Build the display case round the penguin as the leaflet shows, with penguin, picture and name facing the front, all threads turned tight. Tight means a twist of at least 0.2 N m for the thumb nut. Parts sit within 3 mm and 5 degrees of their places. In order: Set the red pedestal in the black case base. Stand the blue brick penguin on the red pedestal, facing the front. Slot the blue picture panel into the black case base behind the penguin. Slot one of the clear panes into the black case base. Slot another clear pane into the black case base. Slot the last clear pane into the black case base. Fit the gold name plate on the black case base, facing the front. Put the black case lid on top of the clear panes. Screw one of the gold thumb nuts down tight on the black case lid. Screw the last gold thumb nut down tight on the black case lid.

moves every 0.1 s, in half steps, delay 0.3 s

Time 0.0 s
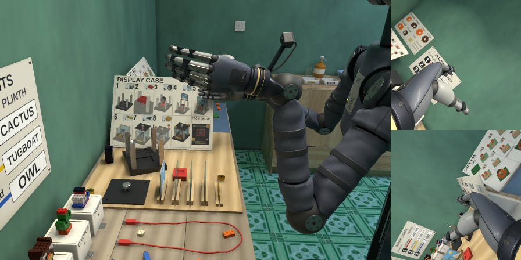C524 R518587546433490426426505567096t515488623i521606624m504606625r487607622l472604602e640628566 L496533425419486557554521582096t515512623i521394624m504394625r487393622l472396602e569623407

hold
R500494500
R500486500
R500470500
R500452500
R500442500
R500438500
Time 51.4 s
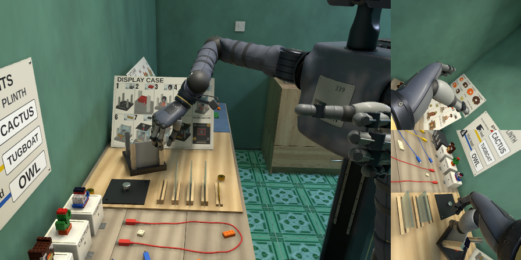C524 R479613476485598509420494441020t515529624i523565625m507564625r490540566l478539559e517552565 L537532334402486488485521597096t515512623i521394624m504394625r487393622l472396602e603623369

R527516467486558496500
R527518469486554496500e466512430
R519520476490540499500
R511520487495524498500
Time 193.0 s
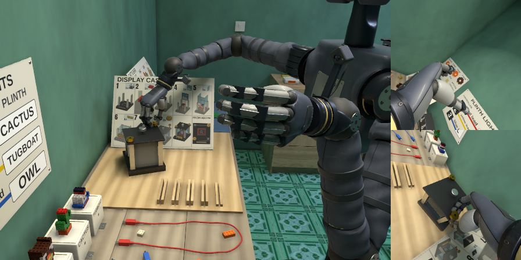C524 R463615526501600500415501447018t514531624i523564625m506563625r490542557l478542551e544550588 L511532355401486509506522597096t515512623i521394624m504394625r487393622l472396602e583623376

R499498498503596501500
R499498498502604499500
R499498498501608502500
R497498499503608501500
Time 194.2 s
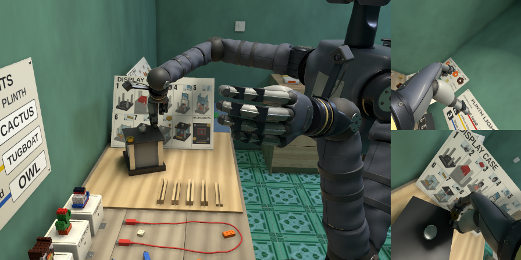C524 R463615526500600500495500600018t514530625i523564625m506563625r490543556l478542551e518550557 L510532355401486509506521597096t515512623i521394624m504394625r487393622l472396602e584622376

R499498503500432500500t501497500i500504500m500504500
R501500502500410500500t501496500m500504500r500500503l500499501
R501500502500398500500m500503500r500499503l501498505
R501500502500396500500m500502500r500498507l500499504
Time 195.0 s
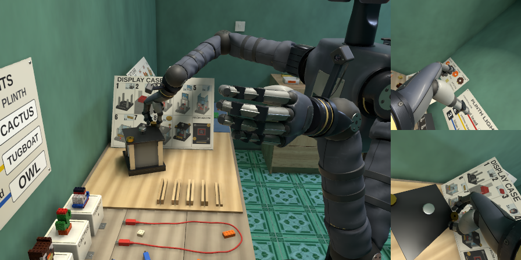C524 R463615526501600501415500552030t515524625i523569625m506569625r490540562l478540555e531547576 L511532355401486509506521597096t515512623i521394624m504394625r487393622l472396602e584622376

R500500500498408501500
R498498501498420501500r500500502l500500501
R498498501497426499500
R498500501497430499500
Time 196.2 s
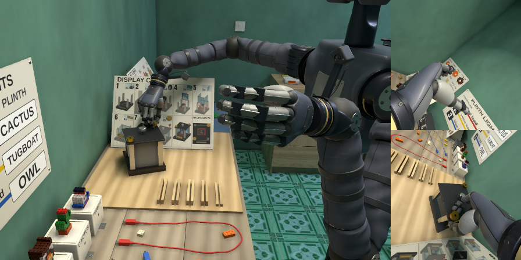C524 R463615526500600501473501404031t515524625i523570625m506569625r491540566l479539559e537554582 L511532355401486509506521597096t515512623i521394624m504394625r487393622l472396602e583623376

R502498499500408500500t500504500i500498500m500497500
R500500500502438499500t500506500i500496500m500496500
R500500500502470499500m500496500
R501500502502510499500t500500499i500496500m500496500
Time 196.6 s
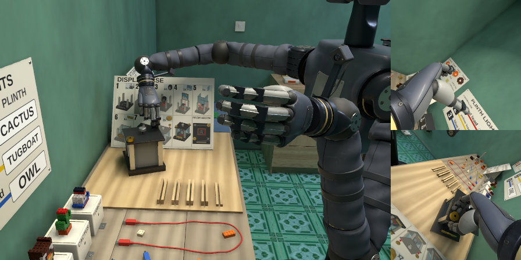C524 R463614526500600500543500410030t515524625i523569625m506569625r491540566l479539559e523556567 L510532355401486509506521597096t515512623i521394624m504394625r487393622l472396602e583623376

R501500502502542499500t500501499i500499500m500499500e529490541
R501500502503572501500t500506499r500500499
R501498502501594502500t501511498i500498499m500498499r500500497l500501498
R501498502501604502500t501514497i500496499m500495498l501500497e570486582
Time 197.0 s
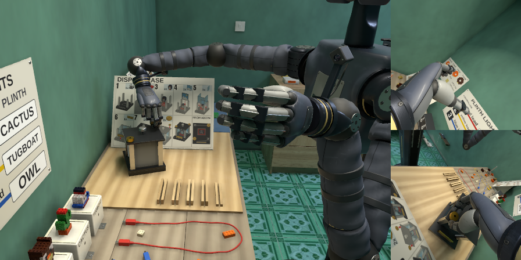C524 R463615526501600500542500409023t515527624i523565625m506564625r491540566l479539559e523556567 L510532355401486509506521597096t515512623i521394624m504394625r487393622l472396602e583623376

R503498501498606501500t502512497r500500497l501500497
R502498499498596501500i499494499m500494498r500500497l501501498
R501498497499584503500l500500498e541478532
R501498497501576502500t503510497r499500497l500500498
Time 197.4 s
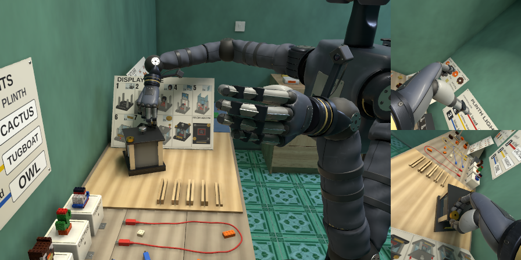C524 R463615526501600501471502404018t514532624i524565625m507564625r491540563l479539556e537553582 L510532355401486509506522597096t515512623i521394624m504394625r487393622l472396602e583622376

R501498497501572502500t503511497l500500498
R501498497499570503500r500500497l500501498
R501498497499568503500
R501498497500572500500
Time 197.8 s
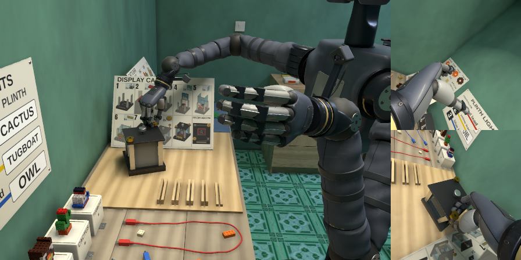C524 R463615526501600501423502436018t514531624i524564625m507564625r490540560l479539554e543549587 L511532355401486509506521597096t515512623i521394624m504394625r487393622l472396602e583622376

R499498498500580500500t504511497m499495498r500501499l500501499e482508487
R499498498501590502500
R499498498503600501500
R497498499503604501500r499501499l500501499e436494442
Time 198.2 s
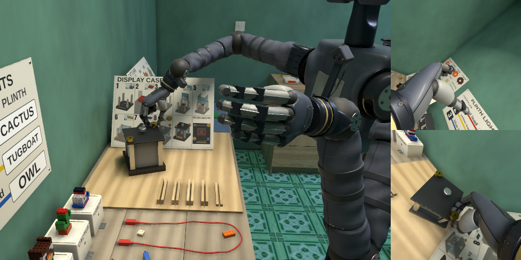C524 R463615526501600500401501485018t514531624i524565625m507564625r491540558l479540552e542549587 L511532355401486509506521597096t515512623i521394624m504394625r487393622l472396602e583622376

R497498499503606501500 Le500500500
R497498499503606501500e432492421
R497498499503608501500t502512497m500497499r500502499e436492417
R498498501503606501500
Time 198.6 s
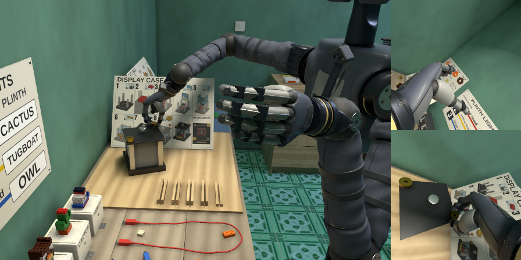C524 R463615526501600499417501556018t515531624i524564625m506563624r490541557l478542551e531549576 L511532355401486509506521597096t515512623i521394624m504394625r487393622l472396602e584622376

R498498501502598499500e456510428
R498498501502580499500t502508498i499497499m500498499
R499498503502550499500t501501500i500499500m500499500r500499500e482496462
R499498503502524499500t501499500i500501500m500501500
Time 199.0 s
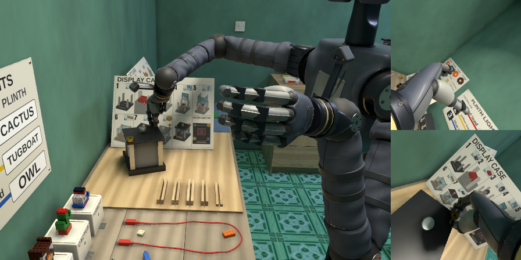C524 R463615526500600499479501598018t514531624i524564625m506563624r490543556l478542551e520549561 L511532355401486509506521598096t515512623i521394624m504394625r487393622l472396602e584622376

Rt501498500i500503500m500503500
Rt501497500i500504500m500504500
Rt501497500i500504500m500504500
Rt501497500
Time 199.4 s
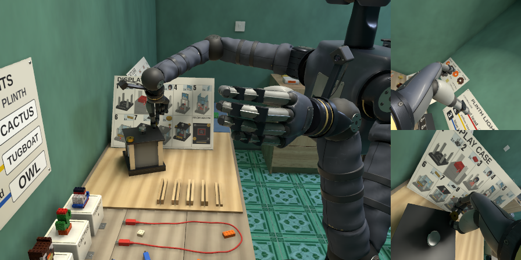C524 R463614526500600500502500600022t513528625i523565625m506564625r490542556l478542551e517549556 L511532355401486509506521598096t515512623i521394624m504394625r487393622l472396602e583623375

hold
R502500499500496500500m500501500r500499502l500499501
R502500499500484500500r500499506l501498505
R501500502500460500500m500501501r500499505l500498504
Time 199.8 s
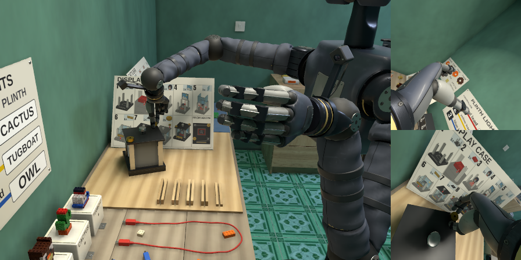C524 R463614526500600500502500600029t514525625i524569625m506568625r490542556l478542551e517549555 L511532355401486509506521597096t515512623i521394624m504394625r487393622l472396602e583623375

R501500502498428501500l501498504
R501500502498404501500m500501500r500500502l501498503e543480570
R503498501500392500500r500500502l501499503
R503498501500390500500r500500502
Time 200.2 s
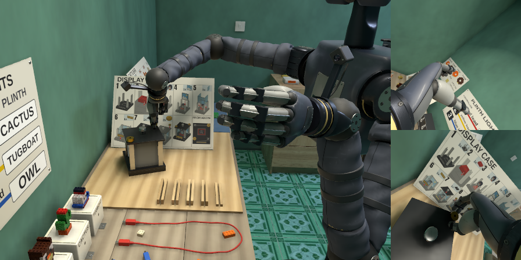C524 R463615526500600500473500596030t515525624i524569625m506569625r490541561l478539555e520548561 L510533355401486509506521597096t515512623i521394624m504394625r487393622l472396602e583623375

R500500500500392500500r500500502
R500500500500394500500r500500502l500501501e564502567
R500500500497396499500r500500502
R500500500497400499500l500501501
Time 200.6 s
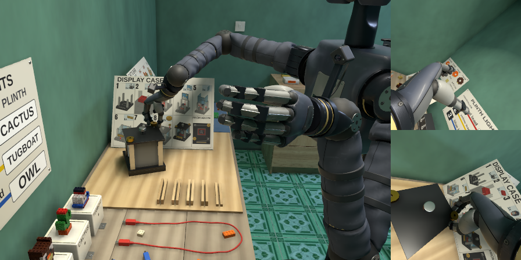C524 R463615526501600501412500547030t515524624i523569625m506570625r490541564l479538558e532547577 L511532355402486509506521597096t515512623i521394624m504394625r487393622l472396602e583623375

R499500503498412501500l500500501
R499500503498422501500
R498500501498428501500
R498498501497432499500
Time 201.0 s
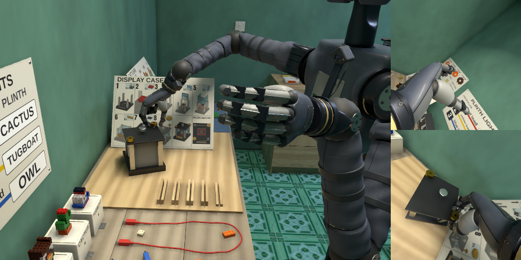C524 R464615526501600501403501477030t515524624i523569625m506570625r490541566l479539559e543548587 L511532355401486509506522597096t515512623i521394624m504394625r487393622l472396602e584623376

R498498501498432501500i500501500
R497500499498432501500
R499500498500426500500e475528484
R500500500500414500500
